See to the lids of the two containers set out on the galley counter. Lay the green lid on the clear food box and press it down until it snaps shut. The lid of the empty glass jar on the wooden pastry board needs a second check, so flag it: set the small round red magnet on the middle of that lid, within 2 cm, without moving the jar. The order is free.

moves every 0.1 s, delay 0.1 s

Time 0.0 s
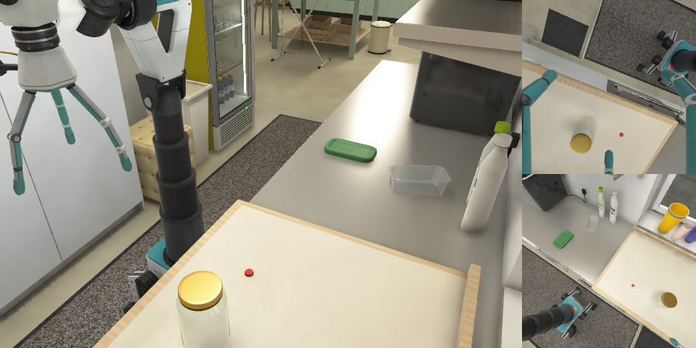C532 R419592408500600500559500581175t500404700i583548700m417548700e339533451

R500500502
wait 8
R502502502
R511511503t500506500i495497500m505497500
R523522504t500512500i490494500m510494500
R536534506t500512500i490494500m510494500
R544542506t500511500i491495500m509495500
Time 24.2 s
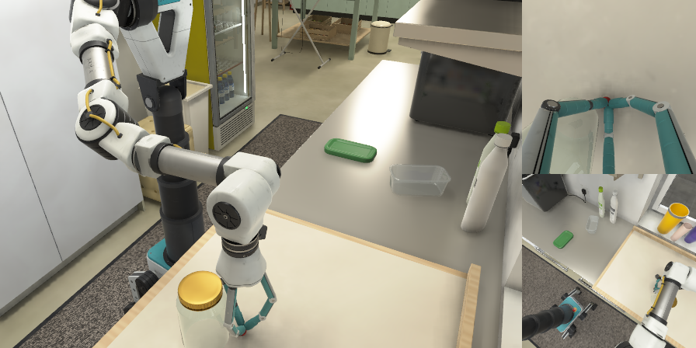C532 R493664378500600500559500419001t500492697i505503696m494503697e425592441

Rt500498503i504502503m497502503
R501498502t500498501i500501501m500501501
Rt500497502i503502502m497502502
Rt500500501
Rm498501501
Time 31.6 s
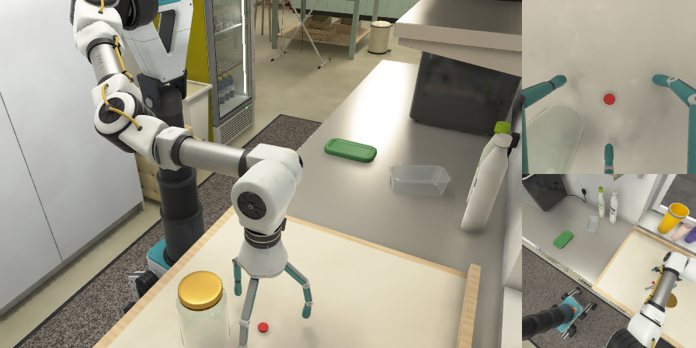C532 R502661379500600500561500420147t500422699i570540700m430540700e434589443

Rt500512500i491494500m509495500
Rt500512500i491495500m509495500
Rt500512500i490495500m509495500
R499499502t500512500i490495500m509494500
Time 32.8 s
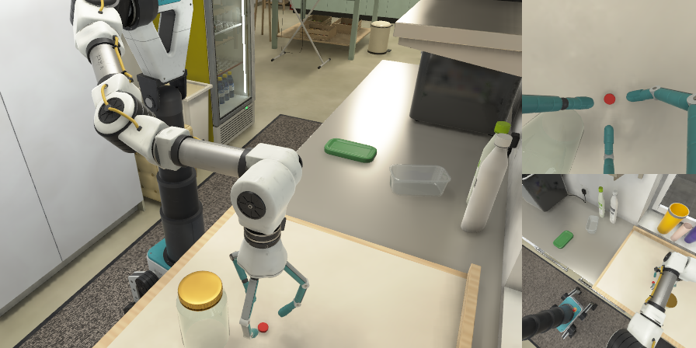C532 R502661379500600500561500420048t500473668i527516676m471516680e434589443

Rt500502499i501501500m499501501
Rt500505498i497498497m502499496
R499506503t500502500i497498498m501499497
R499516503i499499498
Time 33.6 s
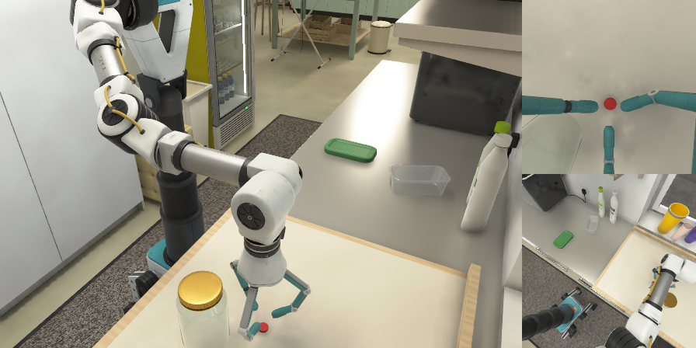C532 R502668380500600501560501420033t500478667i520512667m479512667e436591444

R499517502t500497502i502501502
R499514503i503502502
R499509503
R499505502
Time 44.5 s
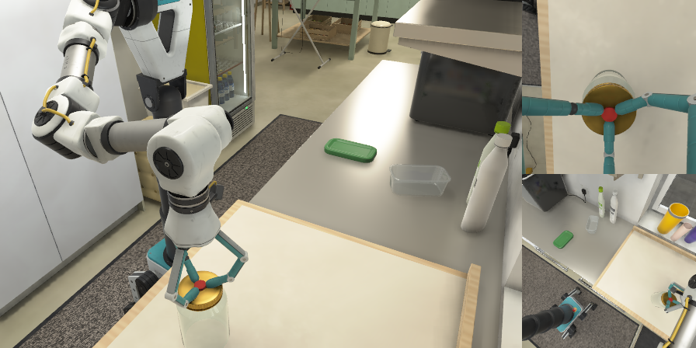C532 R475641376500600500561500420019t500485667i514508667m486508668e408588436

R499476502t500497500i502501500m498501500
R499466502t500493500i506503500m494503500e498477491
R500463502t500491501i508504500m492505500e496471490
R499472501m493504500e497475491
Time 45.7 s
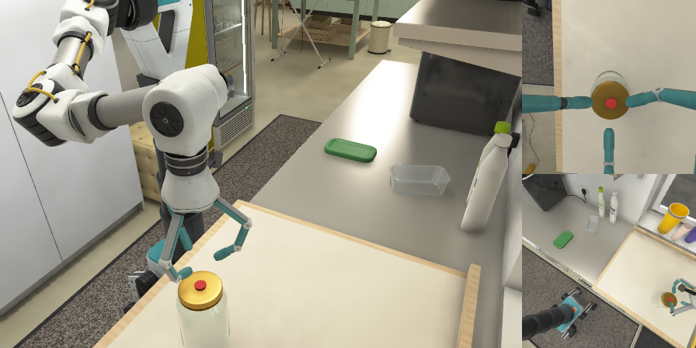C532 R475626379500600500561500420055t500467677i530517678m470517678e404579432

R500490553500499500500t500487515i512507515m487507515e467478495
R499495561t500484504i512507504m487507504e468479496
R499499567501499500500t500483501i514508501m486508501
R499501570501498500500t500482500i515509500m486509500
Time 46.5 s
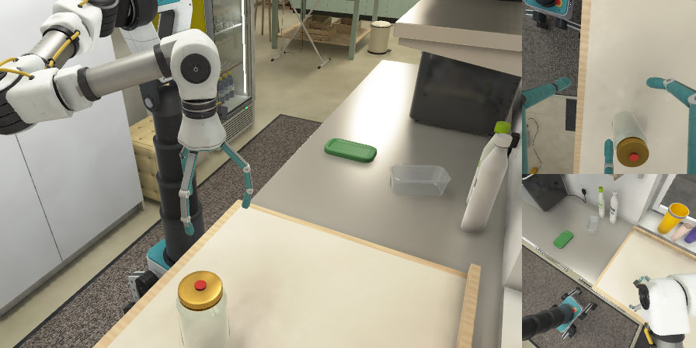C532 R475623419500600499563499422134t500426699i563536699m436536700e387572431

R500518562501498500500
R500533554501498500500
R500547541501498500500
R500555531501498500500
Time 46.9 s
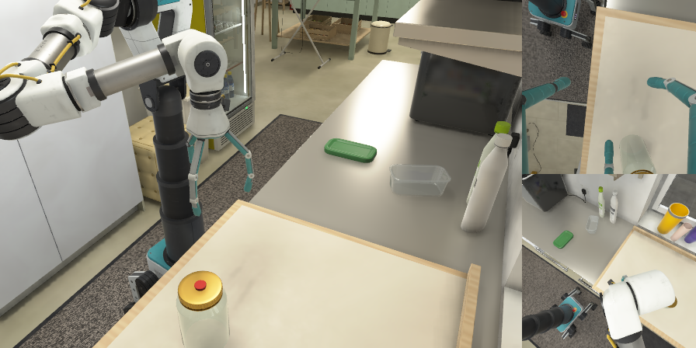C532 R475632440500600499565499424135t500426699i564537699m436537700e386578433

R500557523e493517506
R499556520
R499551518500499500500
R499544516
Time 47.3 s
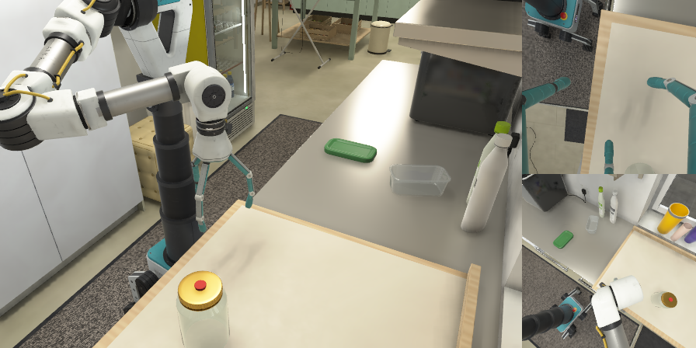C532 R476648446499600500565500424135t500426699i564537699m436537700e386583434

R500530511500499499500
hold
hold
hold
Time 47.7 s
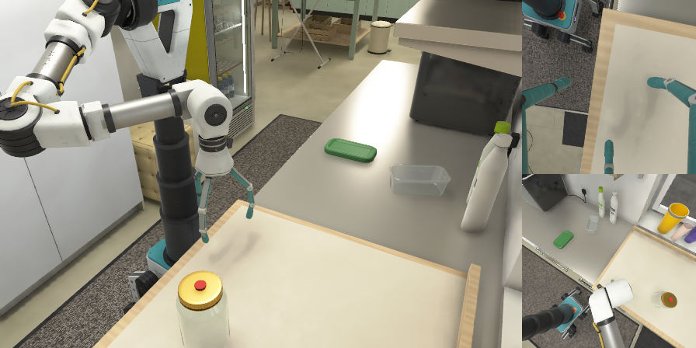C532 R476658449500600500566500425135t500426699i564537699m436537700e385587436

hold
hold
B501505502
B502513506
B503524511
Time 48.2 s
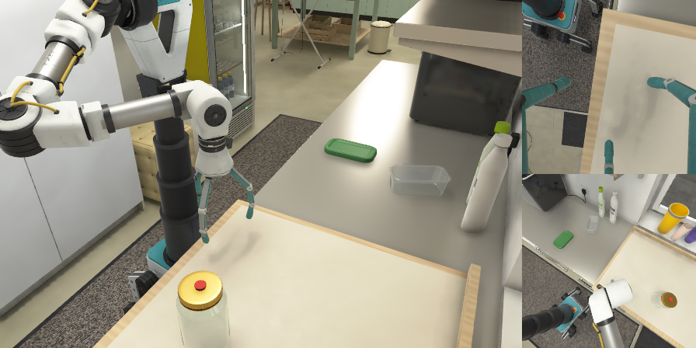C532 R476658449500600500566500425135t500426699i564537699m436537700e386587436

B503533516
B504542520
B505549523
B506556526
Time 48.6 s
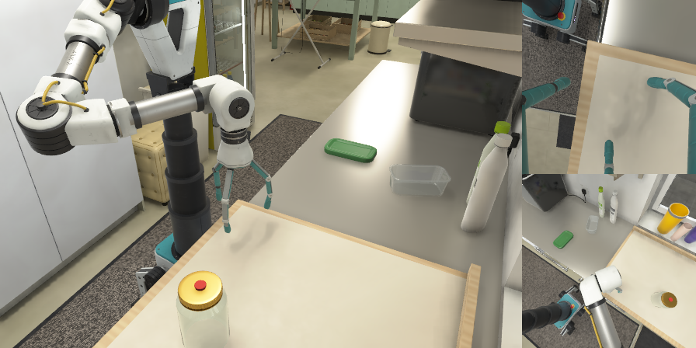C532 R490658461501600500570500428135t500426699i564537699m436537700e401588444

R500501502 B506561529
B507565531
B507568533
B507570534
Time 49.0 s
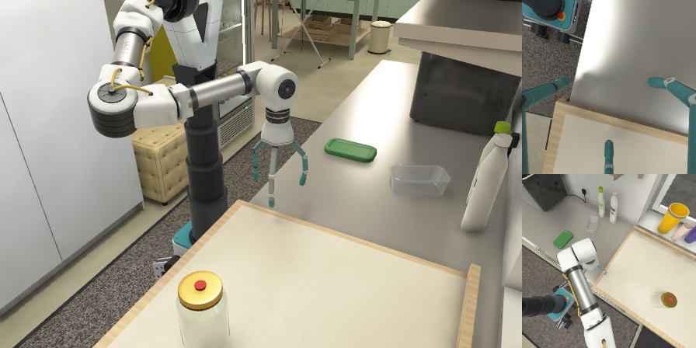C532 R516658487500600500575500434135t500426699i564537699m436537700e429588462

B506570534
B506569533
B506566532
B506562530
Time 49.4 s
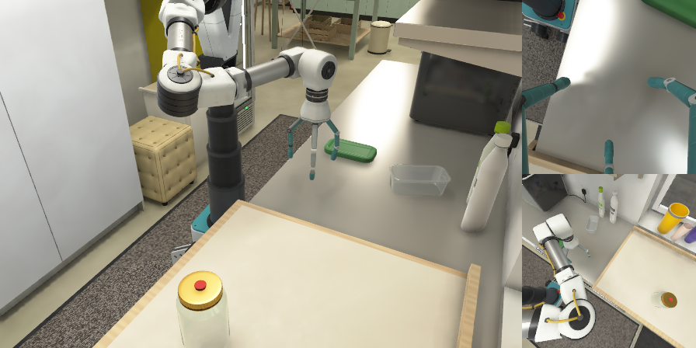C532 R543658519500600500581500442135t500426699i564537699m436537700e458588485

B506557527
B506551524
B505543521
B504535517
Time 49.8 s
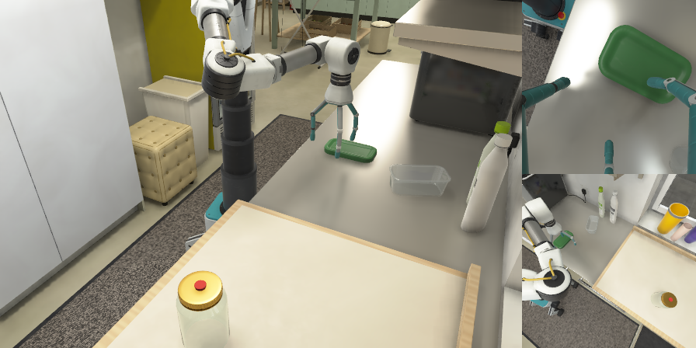C532 R563658547500600500586500449135t500426699i564537699m436537700e480587507

B503526512
B502516508
hold
hold
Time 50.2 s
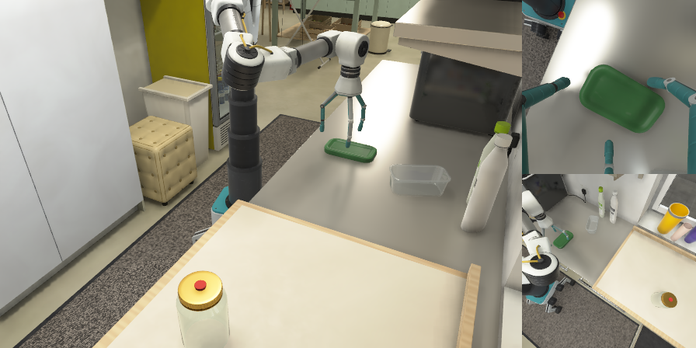C532 R571658562500600500588500452135t500426699i564537699m436537700e490587518

hold
R498512498 B500501500
R499521501
R499528503
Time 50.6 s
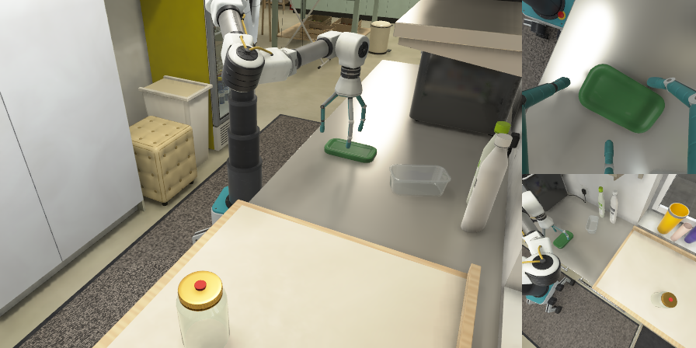C532 R571659560500600500588500452135t500426699i564537699m436537700e490587518

R499527503
R498524500
R498520500
R498513500
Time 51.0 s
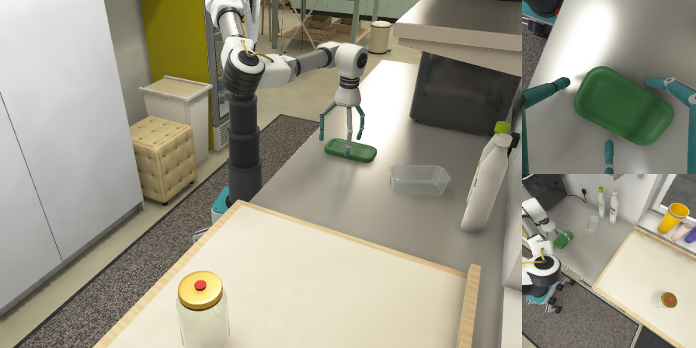C532 R571668561500600500588500452135t500426699i564537699m436537700e490591520

R499507501
hold
hold
hold
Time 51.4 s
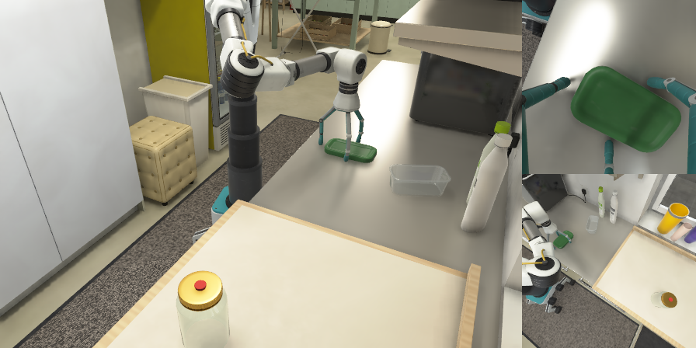C532 R571671561500600500588500452135t500426699i564537699m436537700e489592520

Rt500503500i497498500m502499500
Rt500508500i492496500m507496500
Rt500512500i489494500m510494500
Rt500512500i489494500m510494500
Rt500511500i495497500m510494500
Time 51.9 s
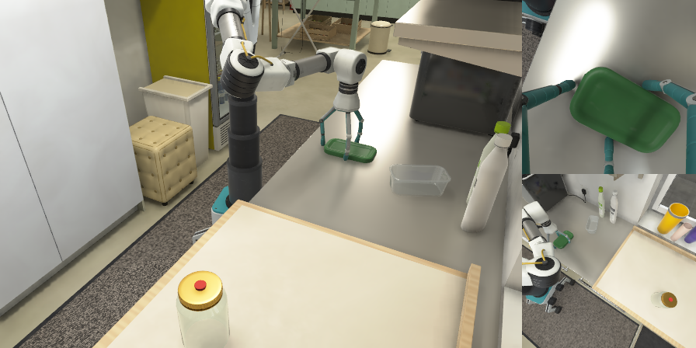C532 R571671561500600500588500452114t500436699i554531699m444532699e489592520

Rt500505500i493496500
Rt500512500i481489500m518490500
Rt500521499i469482497m529483498
R499499501t500522499i469483497m531483498
R499492501
R499482501i469484497m530484497
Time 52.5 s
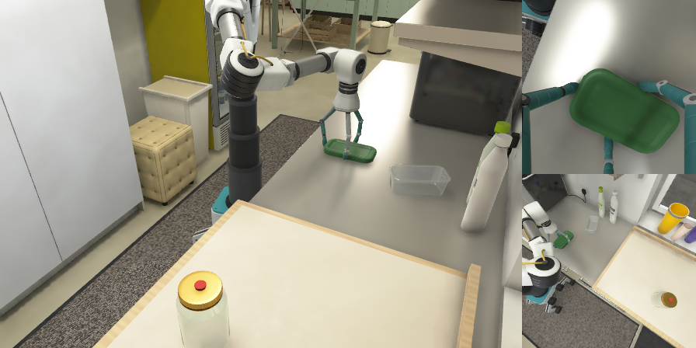C532 R571670561500600500588500452106t500442699i552529699m447530700e489591520

R500470501
R501461499
R506454491499497500500
R511452482498495500500
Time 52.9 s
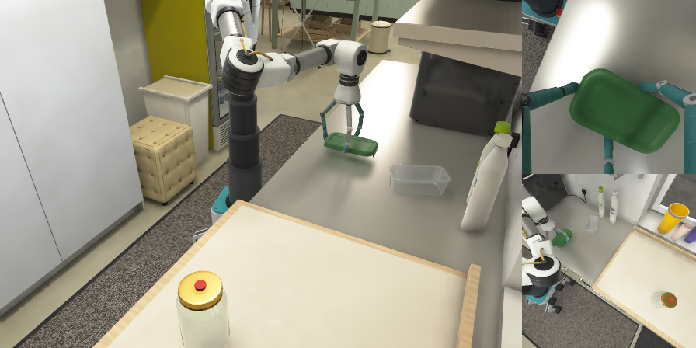C532 R571662561501600500588500452106t500442699i552529699m447530700e490589518

R520459468498492500500
R527470457497490500500
R533484448496488500500i469485497m531485497
R536493445496487499500
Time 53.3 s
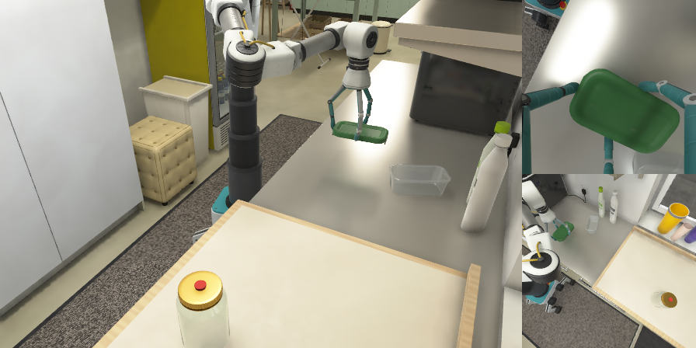C532 R578648549501600497592498461106t500442699i552529699m447530700e493582517

R536499443495487499500
R536501442495487499500e517493502
R535501444495487499500
R534501446495488498500
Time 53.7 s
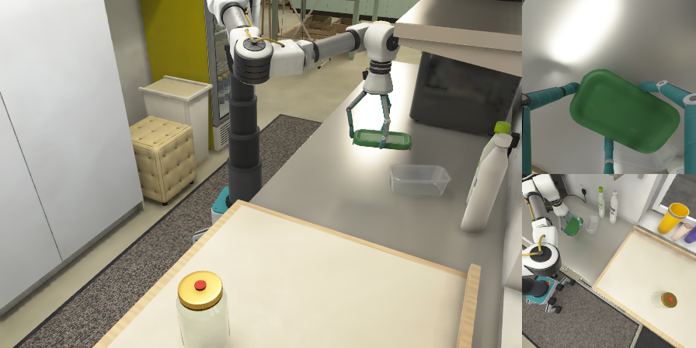C532 R590647529502600493597497475106t500442699i552529699m447530700e500581518

R531501450496489498500
R528501453496491498500i468485497
R526500458496492499500
R523501463497493499500
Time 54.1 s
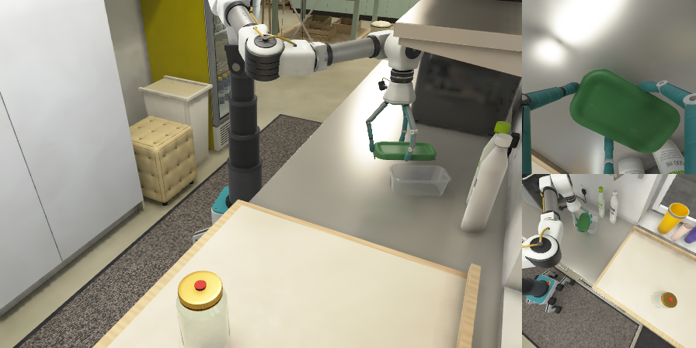C532 R600647514504599491599495486106t500442699i552529699m447530700e505580519

R520501468497495499500
R516501473498496499500
R511500483i468486497m532486497
hold
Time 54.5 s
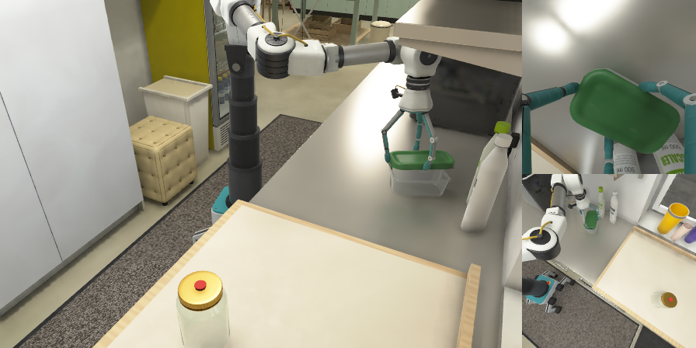C532 R607648502505599489600494493106t500443699i552530699m447530700e512579522

hold
R499499501499500499500
hold
hold
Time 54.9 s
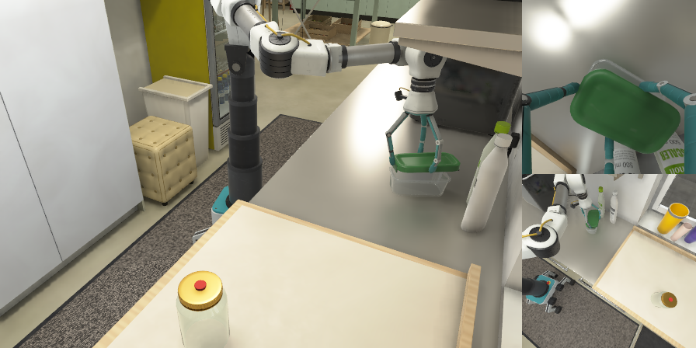C532 R609648499506599488600494495106t500443699i552530699m447531700e513579522

hold
R496508509
R492516516500502499500t500519499i467486496
R492519516
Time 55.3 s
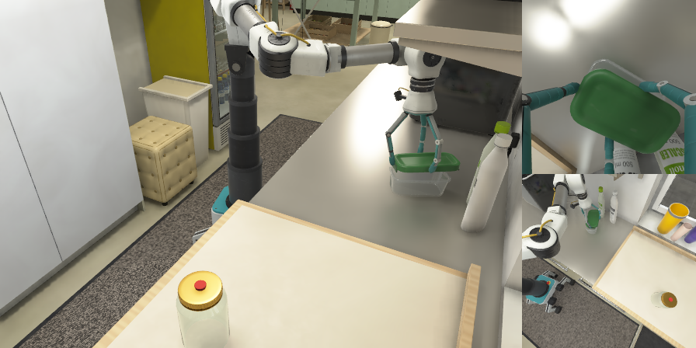C532 R609648499506599488600493494106t500443699i552530699m447531700e513579522

R494517510
R498512505
R500510502
R501506499
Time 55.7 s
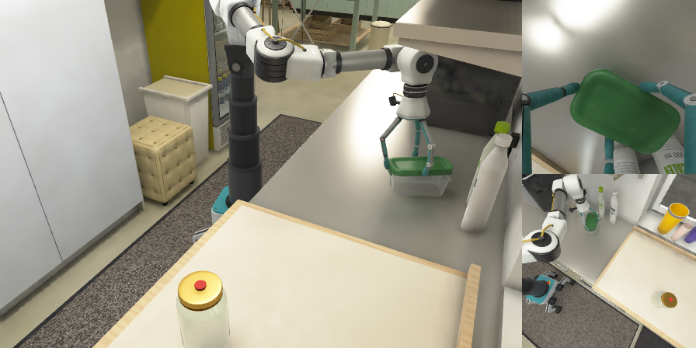C532 R607654503506599488599493493106t500443699i552530699m447531700e510583522

R502503496
R503501496
R504501498501500501500
R503501498503500502500
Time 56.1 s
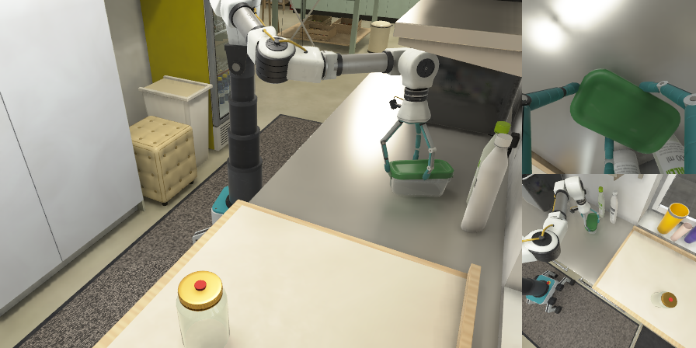C532 R608655502506599488599493493106t500443699i552530699m447531700e512583523

R503502498505500502500i466487496m533486497
R502502497506500502500
R501503497506500502500
R501503497506500503500
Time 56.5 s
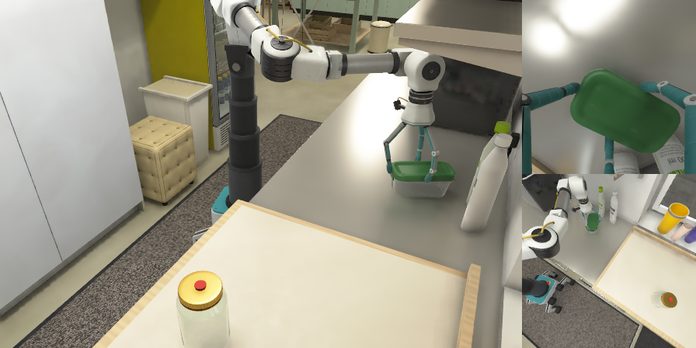C532 R609656501504600494600496492106t500443699i551531699m447531700e516582525

R501503497506500503500
R501502499
Rt500518499m533487497
hold
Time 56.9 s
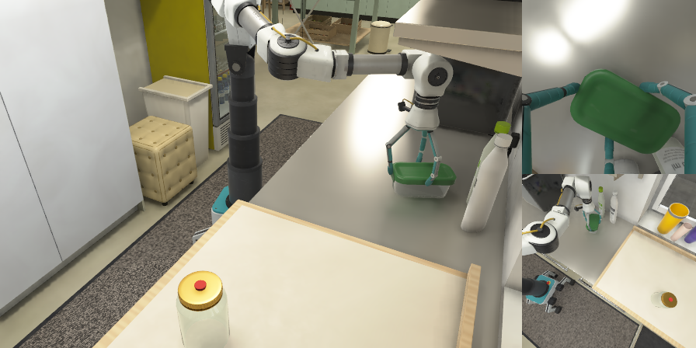C532 R609657500501600500600499492106t500444699i551531699m447531700e520582527

hold
hold
R499501501500500500500t500513499i475490498m525490498
Rt500504500i491496500m508497500
R499500501t500499500i501500500m499500500
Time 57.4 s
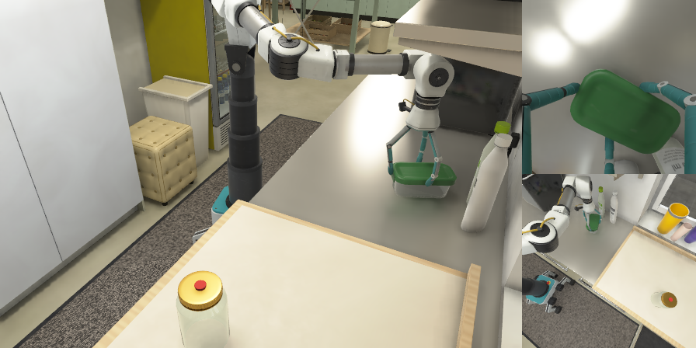C532 R609657500501600500600499492106t500444699i551531699m447532700e520582527

R499496502t500499500i501500500m499500500
R499487502t500498500i501501500m499500500
R499480502t500498500i501501500m499501500
R499482501t500493500i504502500m496503500
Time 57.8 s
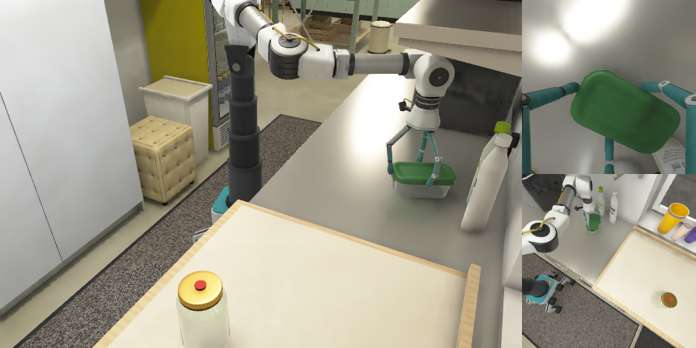C532 R609655500501600500600499492111t500441699i554532699m444533699e520581526

Rt500492500i505502500m495503500
Rm496501500
Ri501500500m500499500
Rm502498500
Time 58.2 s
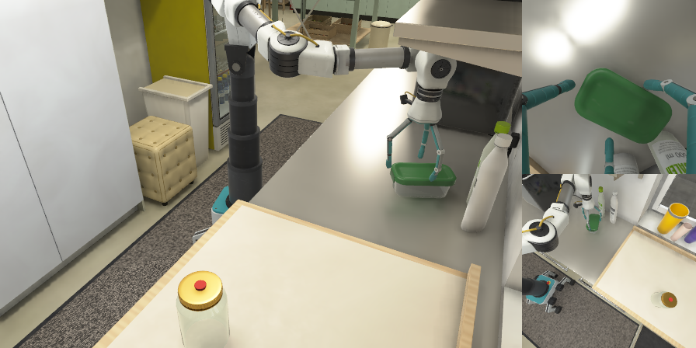C532 R610652500501600500600499492123t500433699i558534699m441534699e520580526

Ri500499500m502499500
Rt500506500i495497500m504498500
R501500501t500512500i490494500m508495500
R502500501t500513500i489494500m510494500
R502499501t500512500i489494500m511494500
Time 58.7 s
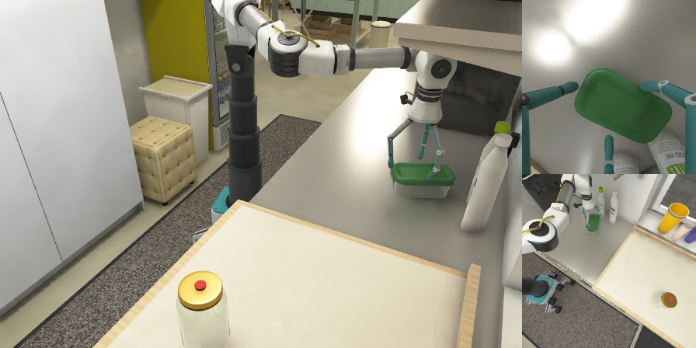C532 R610652500501600500600499492106t500442699i551530699m447530699e520580526

R502499501t500505500i496497500m510494500
R502499501t500504500i496497500m504498500
R502500501m501499500
R503500501t500508499i490494499m508496499
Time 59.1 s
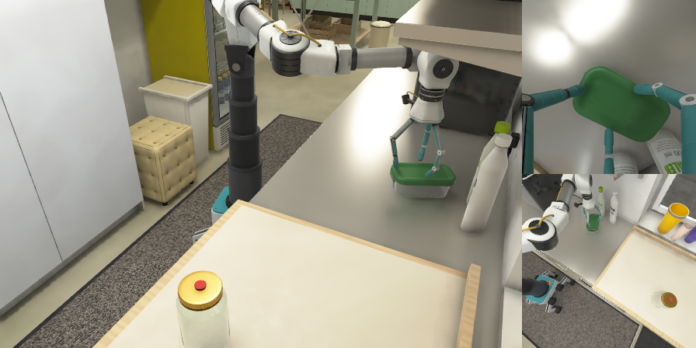C532 R611652500501600500600499492086t500451699i543525699m457525699e521580527

R502502501t500501500i498499500m502499500
R501506501
R499510501500500501500e506498504
R499512502
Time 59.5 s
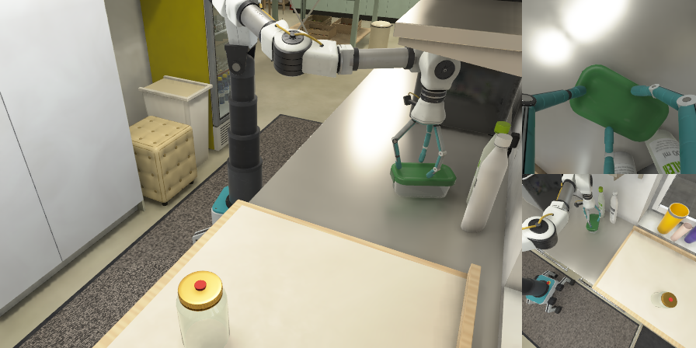C532 R612653500500600500600500492081t500453699i541523699m459524699e523580528

R499510502500500500500
R499511502
R498512501i501502501
hold
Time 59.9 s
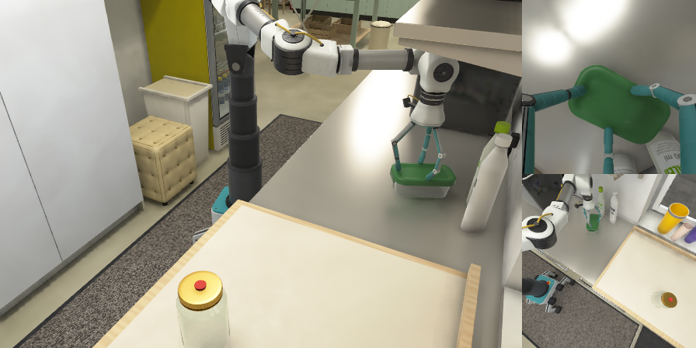C532 R612654500501600500600499492081t500453699i540522699m459523699e523580528

R498509501i502503501m500502501
R498506501
R498503501m499503502
R498500501i502504502
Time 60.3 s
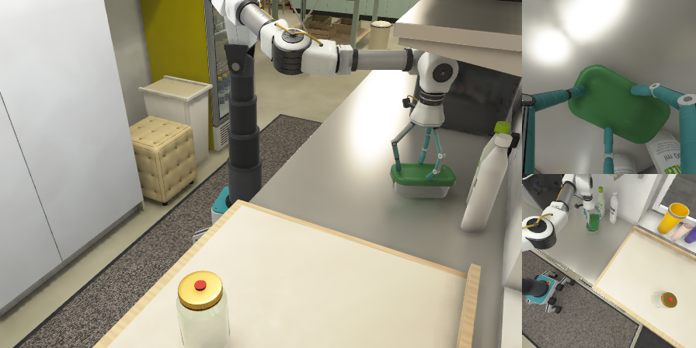C532 R612654500502600500600498492081t500453699i541522699m459523699e523580528

R498496502
R498492502
R499490502
Ri499499499m500500499
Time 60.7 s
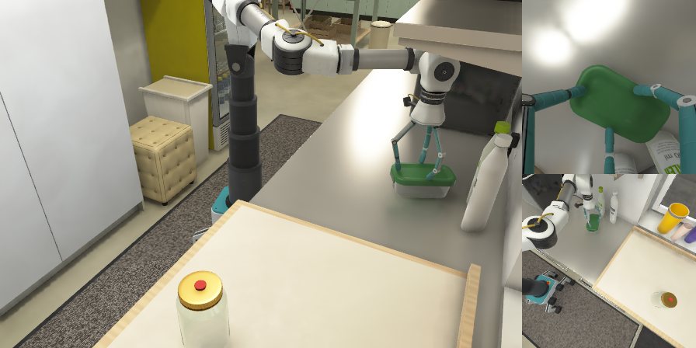C532 R612653500500600500600500492085t500453699i542526701m458525701e523579528

Ri499498499m500499499
hold
Rm500499500
hold
R498498502t500497500i502501500m498501500
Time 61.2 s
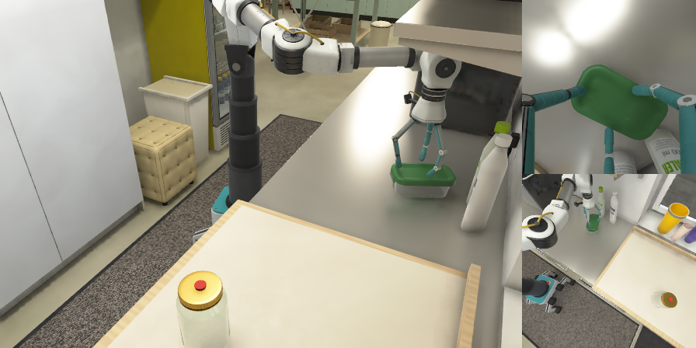C532 R612651500500600500600500492083t500452699i541524700m458524700e523579527

R493493508t500491500i507504500m493504500
R488487515i507504500m493504500
R479485525
R472486533
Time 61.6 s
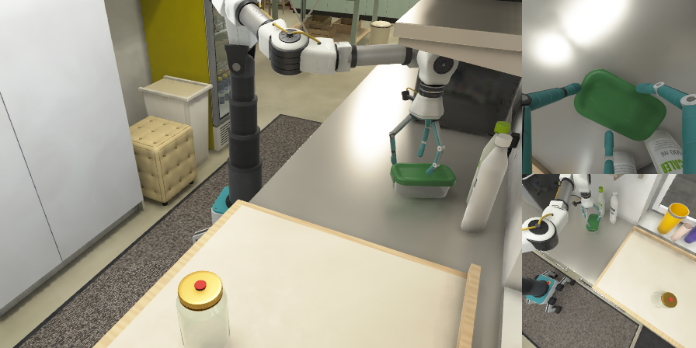C532 R610649502500600500600500492098t500444699i548528700m452528700e520578526

R467490540
R464494543
R465497542e467498486
R468498538
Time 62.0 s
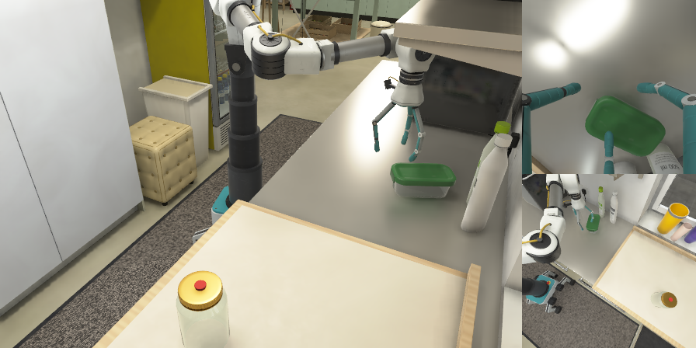C532 R599645515501600499600499492099t500444699i548528700m452528700e508579520

R478499527
hold
R496500506
hold
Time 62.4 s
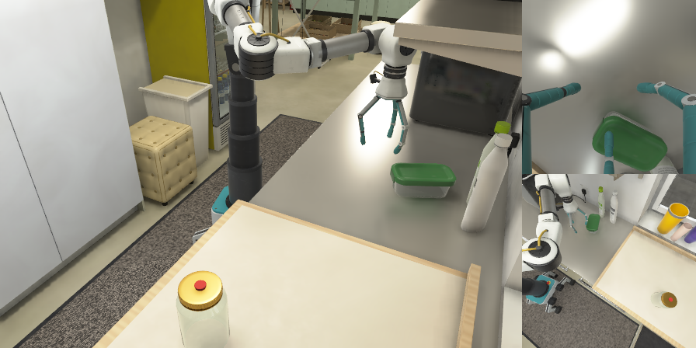C532 R593645523501600500600499492099t500444699i548528700m452528700e500579517

hold
hold
hold
hold
